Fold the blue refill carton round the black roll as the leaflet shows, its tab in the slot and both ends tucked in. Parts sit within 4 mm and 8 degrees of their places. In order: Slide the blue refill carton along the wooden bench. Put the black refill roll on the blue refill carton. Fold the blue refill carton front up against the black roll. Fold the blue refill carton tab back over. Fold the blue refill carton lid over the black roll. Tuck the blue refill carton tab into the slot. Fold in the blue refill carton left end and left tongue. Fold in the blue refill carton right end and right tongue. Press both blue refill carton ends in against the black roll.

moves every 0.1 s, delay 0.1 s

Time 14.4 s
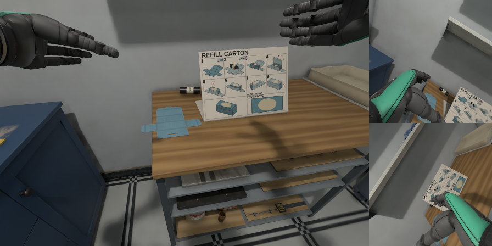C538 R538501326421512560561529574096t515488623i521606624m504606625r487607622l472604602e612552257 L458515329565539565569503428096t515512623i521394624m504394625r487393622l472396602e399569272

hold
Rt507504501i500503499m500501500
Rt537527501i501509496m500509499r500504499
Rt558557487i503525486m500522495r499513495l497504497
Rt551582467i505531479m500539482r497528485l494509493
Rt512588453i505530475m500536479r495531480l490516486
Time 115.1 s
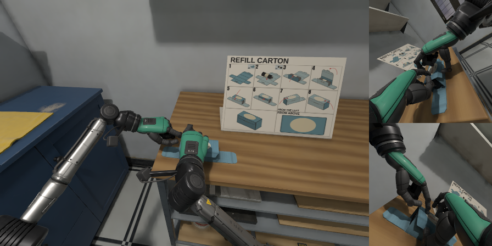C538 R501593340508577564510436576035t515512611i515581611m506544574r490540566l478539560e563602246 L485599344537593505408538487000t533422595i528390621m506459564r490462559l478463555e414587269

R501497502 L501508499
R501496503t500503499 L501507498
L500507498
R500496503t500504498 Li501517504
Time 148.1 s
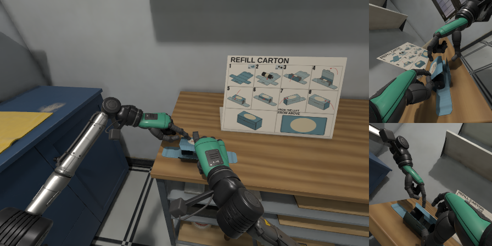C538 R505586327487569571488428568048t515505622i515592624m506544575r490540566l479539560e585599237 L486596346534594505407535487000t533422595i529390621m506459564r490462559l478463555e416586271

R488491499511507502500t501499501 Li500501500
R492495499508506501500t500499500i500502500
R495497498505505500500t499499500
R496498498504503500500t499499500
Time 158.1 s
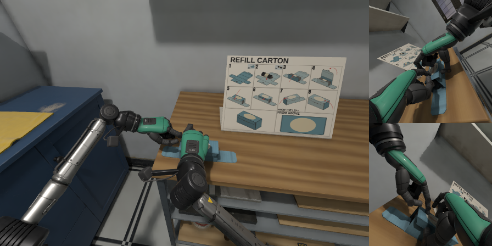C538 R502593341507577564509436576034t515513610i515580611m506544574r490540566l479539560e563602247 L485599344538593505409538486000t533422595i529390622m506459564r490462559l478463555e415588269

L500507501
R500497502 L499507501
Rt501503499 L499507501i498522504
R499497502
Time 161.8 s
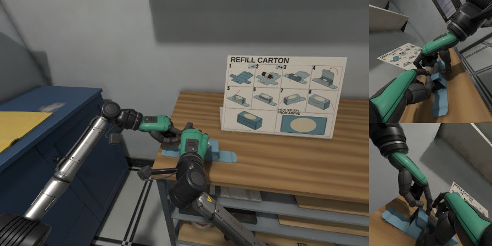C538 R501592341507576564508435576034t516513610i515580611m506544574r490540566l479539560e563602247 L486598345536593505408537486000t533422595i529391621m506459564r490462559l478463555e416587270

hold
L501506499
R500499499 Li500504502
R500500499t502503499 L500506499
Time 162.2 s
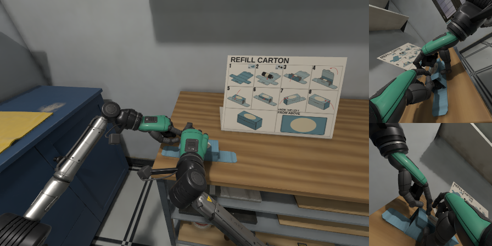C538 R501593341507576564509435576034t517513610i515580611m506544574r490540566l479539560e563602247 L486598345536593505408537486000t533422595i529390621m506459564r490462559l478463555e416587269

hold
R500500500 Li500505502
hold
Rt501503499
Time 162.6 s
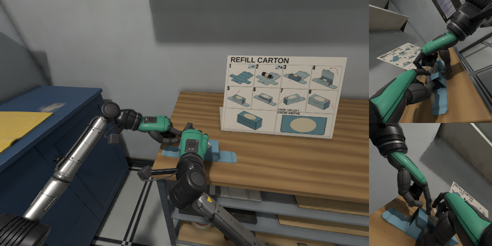C538 R501593341507576564509436576034t517513610i515580611m506544574r490540566l479539560e563602247 L486598344536593505408536486000t533422595i529389621m506459564r490462559l478463555e415587269

hold
Li500506502
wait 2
R500500501 L501507500
R501501502 L500508500i500507502
R501501503 L499509499
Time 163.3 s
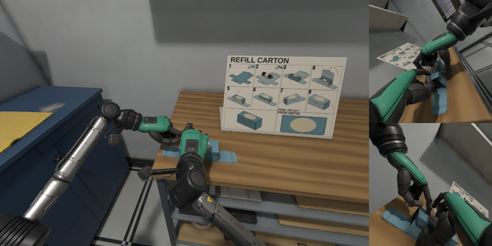C538 R501593341507577564509436576034t517513610i515580611m506544574r490540566l479539560e563602247 L485599345536593505408537486000t533422595i529388620m506459564r490462559l478463555e415587269

R501501503 L499509499i499508503
R501501504t500503499 L499508499
R501500504 L500507499
L501507499i500512504
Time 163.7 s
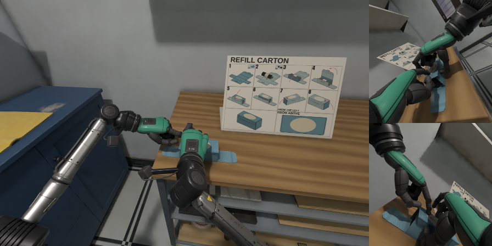C538 R501593342507577564509436576034t517513610i515580611m506544574r490540566l479539560e563602247 L485599344537593505408537486000t533422595i528385619m506459564r490462559l478463555e415588269

R501500503 Li501513505
Li501514505
hold
Rt500503500 Li501515505
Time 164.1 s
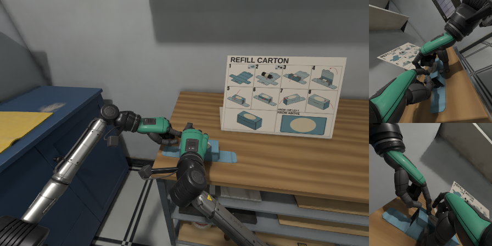C538 R501593342507577564509436576034t516513610i515580611m506544574r490540566l479539560e563602247 L485599344537593505408537486000t533422595i528385619m506459564r490462559l478463555e415588269

Li502516505
Li502517505
Rt500503500 Li502517505
Li502518505
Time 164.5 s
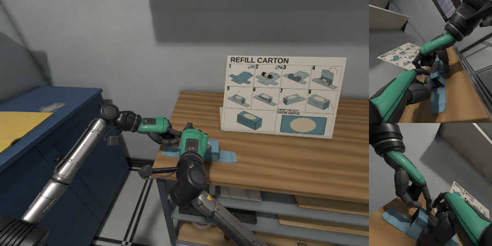C538 R501593342507577564509436576034t516512610i515580611m506544574r490540566l479539560e563602247 L485599344537593505408537486000t533422595i528387620m506459564r490462559l478463555e415588269

hold
Li502518506
hold
Li501519506
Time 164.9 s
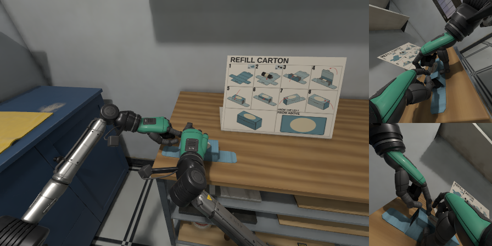C538 R501593342507577564509436576034t516512610i515580611m506544574r490540566l479539560e563602247 L485599344537593505408537485000t533422595i529387620m506459564r490462559l478463555e415588269

Li501520506
hold
Li501521506
hold
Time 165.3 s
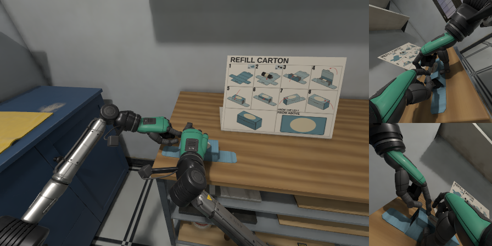C538 R501593342507577564509436576034t516512610i515580611m506544574r490540566l479539560e562602247 L485599344537593505408537485000t533422595i529388621m506459564r490462559l478463555e415588269

hold
Rt500504500
Li501521505
hold
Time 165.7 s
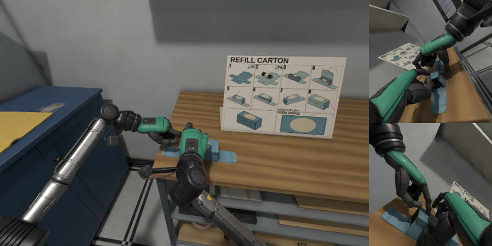C538 R501593342507577564509436576034t516512610i515580611m506544574r490540566l479539560e562602247 L485599344537593505408537485000t533422595i529388621m506459564r490462559l478463555e415588269

hold
Li501522505
hold
Li501522505
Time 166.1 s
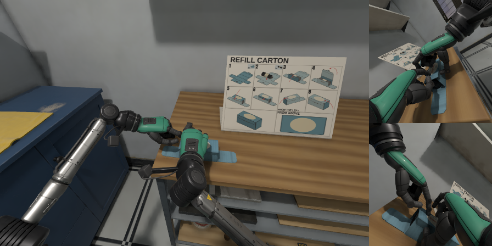C538 R501593342507577564509436576034t516512610i515580611m506544574r490540566l479539560e562602247 L485599344537593505408538485000t533422595i529389621m506459564r490462559l478463555e415588269

hold
Li501523505
hold
Rt500505499
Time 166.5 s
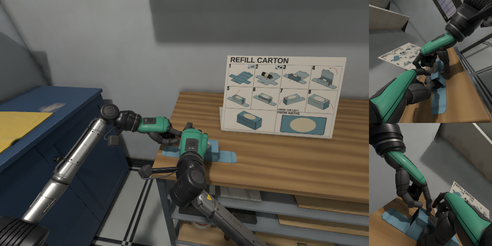C538 R501593342507577564509436576034t516512610i515580611m506544574r490540566l479539560e562602247 L485599345537593505409538485000t533422595i529389621m506459564r490462559l478463555e415588269

hold
hold
Li501523505
hold
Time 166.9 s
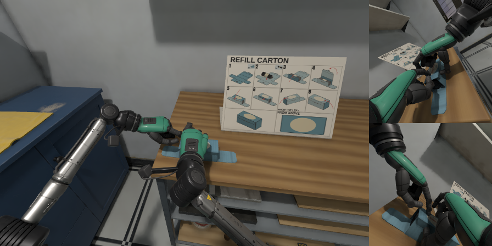C538 R501593342507577564509436576034t516513610i515580611m506544574r490540566l479539560e562602247 L485599345537593505409538485000t533422595i529390621m506459564r490462559l478463555e415588269

hold
hold
hold
hold
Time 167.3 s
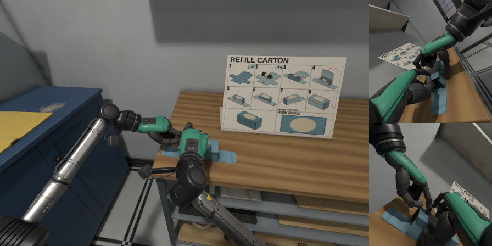C538 R501593342507577564509436576034t516513610i515580611m506544574r490540566l479539560e562602247 L485599345537593505409538485000t533422595i529390621m506459564r490462559l478463555e415588269

Li501523505
hold
Li500524505
hold
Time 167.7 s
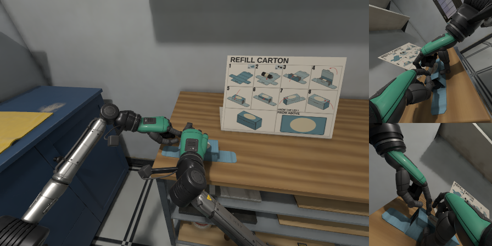C538 R501593342507577564509436576034t516513610i515580611m506544574r490540566l479539560e562602247 L485599345537593505409538485000t533422595i529390621m506459564r490462559l478463555e415588269

R501500501 L499508499
R501499500 L500506499
R501499499 L501504499
R501498498 L502504499
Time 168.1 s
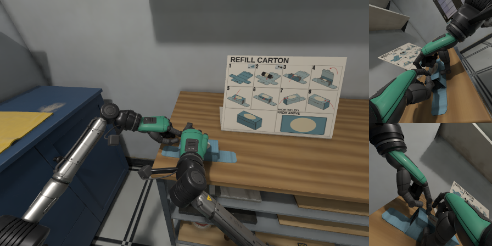C538 R501593341507577564509436576034t517513610i515580611m506544574r490540566l479539560e562602247 L486598344537593505408537485000t533422595i529392622m506459564r490462559l478463555e415587269

L501504499
R500498499 L500505500
Li499518504
Li499517503
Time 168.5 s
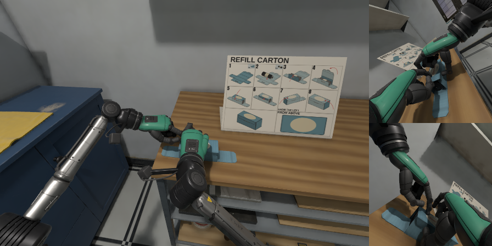C538 R501593341507577564509436576034t517512610i515580611m506544574r490540566l479539560e563602246 L486597345536593505408537486000t533422595i530396623m506459564r490462559l478463555e416587270

Li499516503
R500499500t499505499 Li498515503
Rt499505499 Li498514503
Li498513503
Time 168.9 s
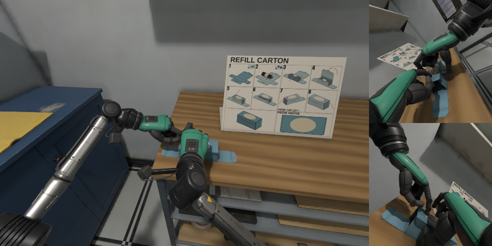C538 R501592341507577564509436576033t516513610i515580611m506544574r490540566l479539560e563602247 L486597345536593505408537486000t533422595i529396623m506459564r490462559l478463555e416587270

Li499512503
Li499511503
Li499511503
Rt500504499 Li499511503
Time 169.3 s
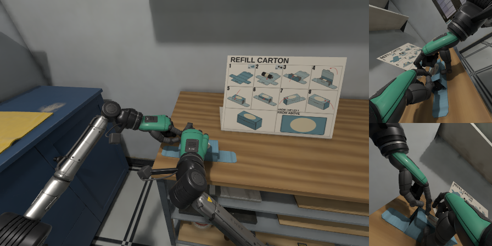C538 R501592341507577564509436576033t516514610i515580611m506544574r490540566l479539560e563602247 L486598345536593505408536486000t533422595i529394623m506459564r490462559l478463555e416587270

Rt500503500 Li499511503
Li499510503
hold
hold
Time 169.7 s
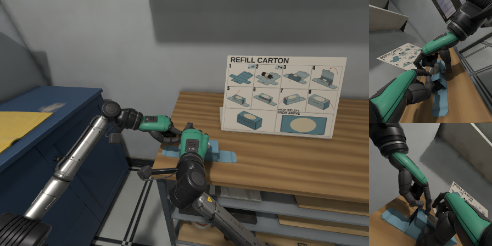C538 R501592341507577564509436576033t516514610i515580611m506544574r490540566l479539560e563602247 L486598345536593505408536486000t533422595i529393623m506459564r490462559l478463555e416587270

Li499510502
hold
L500506500i499509502
Li500507502
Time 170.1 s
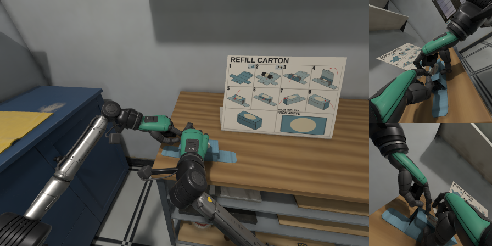C538 R501592341507577564509436576033t516514610i515580611m506544574r490540566l479539560e563602247 L486598345536593505408536486000t533422595i528393622m506459564r490462559l478463555e416587270

Rt500502500 Li500507502
Li500506502
hold
Li500506502
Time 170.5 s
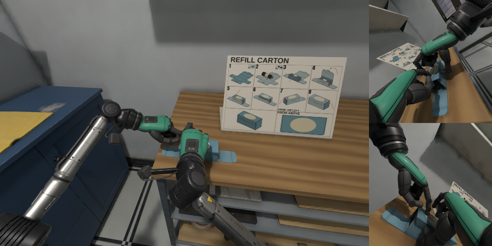C538 R501592341507577564509436576033t516514610i515580611m506544574r490540566l479539560e563602247 L486598345536593505408536486000t533422595i528392622m506459564r490462559l478463555e416587270

Li500506502
hold
Rt500501500 Li500505501
R500501501
